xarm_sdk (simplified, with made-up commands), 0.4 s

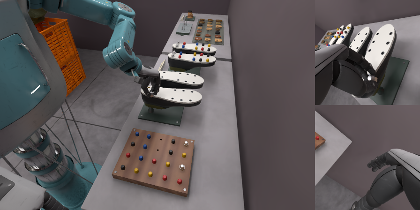R 407 -196 240, 0 0 -100, 100 0 0, 96, tips 15 -12 123, 21 106 124, 4 106 125. L 412 278 150, 1 -1 -100, -41 -91 0, 9, tips 15 -35 124, 24 -60 125, 6 -57 125. Base. Camera 627 -218 586, -26 68 -68, 94 34 -1
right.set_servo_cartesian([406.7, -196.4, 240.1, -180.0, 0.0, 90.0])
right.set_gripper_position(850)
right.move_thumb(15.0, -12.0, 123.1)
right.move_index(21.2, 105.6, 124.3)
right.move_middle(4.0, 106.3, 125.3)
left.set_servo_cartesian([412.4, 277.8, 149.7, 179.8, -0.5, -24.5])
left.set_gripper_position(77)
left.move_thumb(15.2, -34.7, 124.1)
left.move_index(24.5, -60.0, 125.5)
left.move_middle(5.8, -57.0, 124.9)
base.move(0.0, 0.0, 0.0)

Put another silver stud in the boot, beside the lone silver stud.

right.set_servo_cartesian([407.0, -196.5, 240.1, -180.0, 0.0, 90.0])
left.set_servo_cartesian([373.3, 350.4, 152.4, 180.1, -0.1, 12.7])
left.set_gripper_position(0)
left.move_thumb(16.4, -46.6, 120.2)
left.move_index(23.0, -53.0, 123.4)
left.move_middle(6.2, -51.7, 123.2)
